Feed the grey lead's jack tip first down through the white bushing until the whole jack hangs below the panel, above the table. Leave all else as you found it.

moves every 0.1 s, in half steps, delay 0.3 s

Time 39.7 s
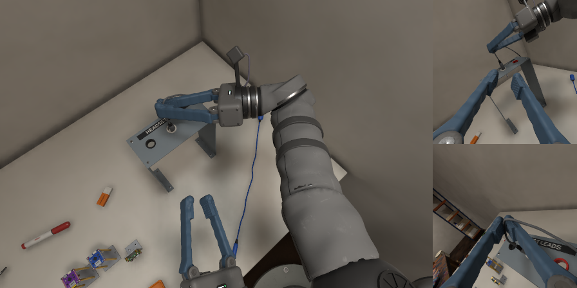C567 R471611317401514501508547588000e538574237 L492619273478503598581556516024e489636129

hold
hold
hold
hold
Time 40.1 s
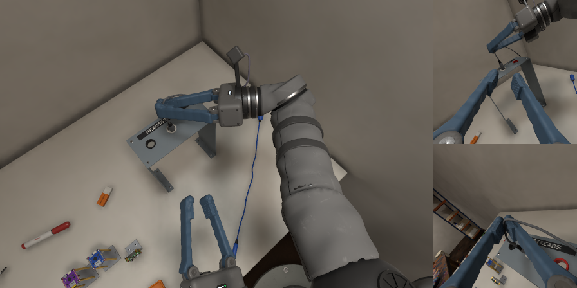C567 R471611317401514501508547588000e538574237 L492619273478503598581556516024e489636129

hold
hold
hold
hold
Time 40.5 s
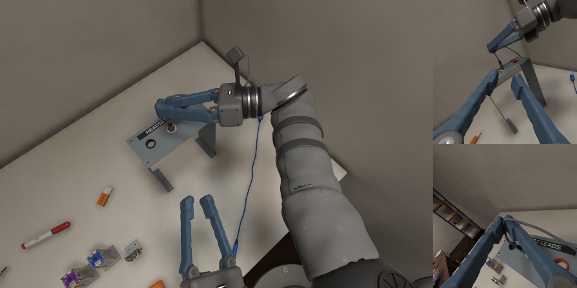C567 R471611317401514501508547588000e538574237 L492619273478503598581556516024e489636129

hold
R500506502
R500514502
R498528504
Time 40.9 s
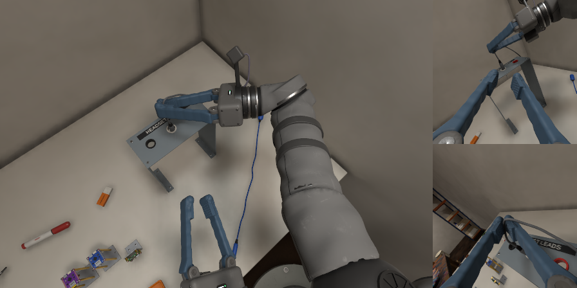C567 R471611317401514501508547588000e538574237 L492619273478503598581556516024e489636129

R498538504
R498548504
R498554506
R498556506
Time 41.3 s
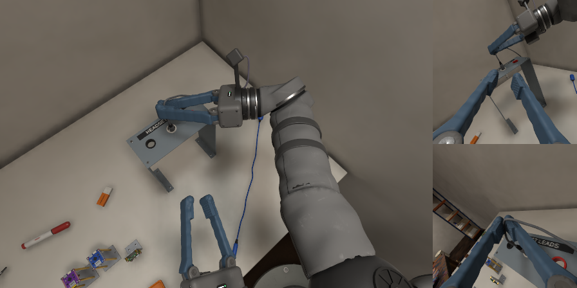C567 R471613317401514501508547588000e538575238 L492619273478503598581556516024e489636129

R498554506
R498544504
R500532504
hold
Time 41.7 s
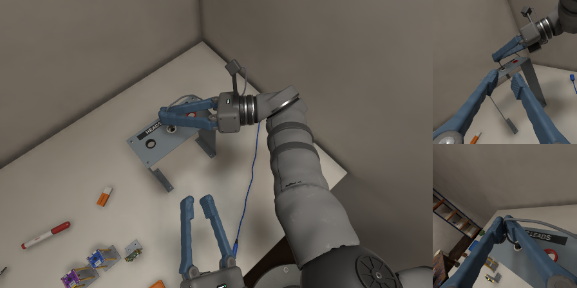C567 R471621318401514501507547588000e537579240 L492619273478503598581556516024e489636129

R500508500
hold
hold
hold
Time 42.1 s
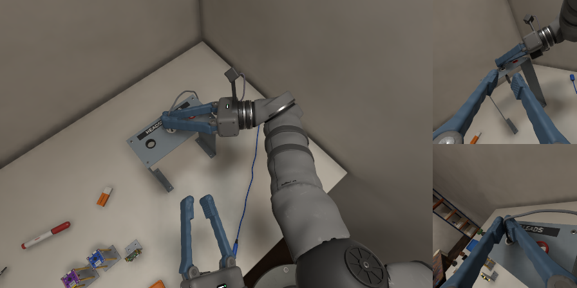C567 R471626318401514501507547588000e537583242 L492619273478503598581556516024e489636129

hold
hold
hold
hold
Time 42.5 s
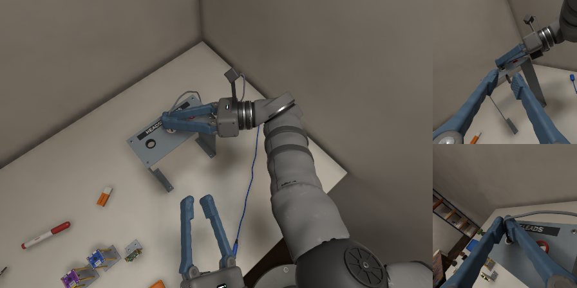C567 R470626318401514501508547588000e537583241 L492619273478503598581556516024e489636129

hold
hold
hold
R500500500500500500518
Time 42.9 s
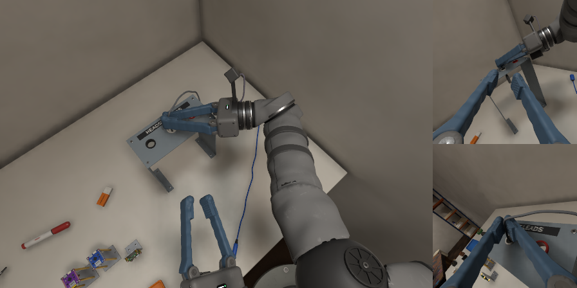C567 R470626318401514501508547588000e537583241 L492619273478503598581556516024e489636129

hold
hold
hold
hold
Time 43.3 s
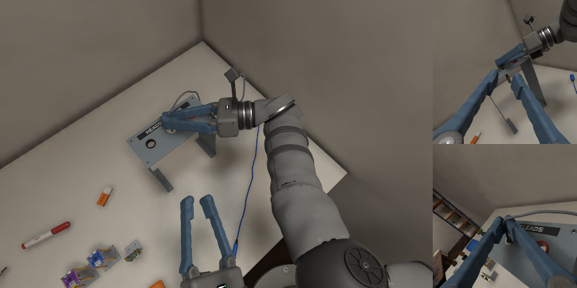C567 R470626318401514501508547588000e537583241 L492619273478503598581556516024e489636129

hold
hold
R506500500500500496500e502490502
R516500499500500492500
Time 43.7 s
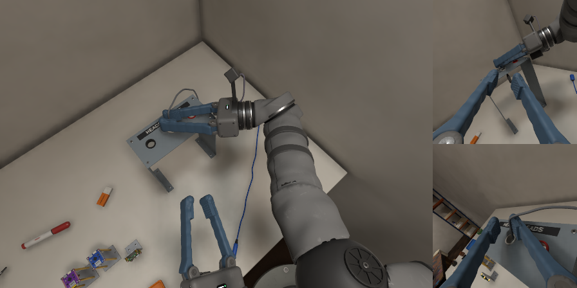C567 R470626318401514501508547588018e537583241 L492619273478503598581556516024e489636129

R528502501501500480500
R540502500501500468500
R550502500500500458500
R556498500500500454500
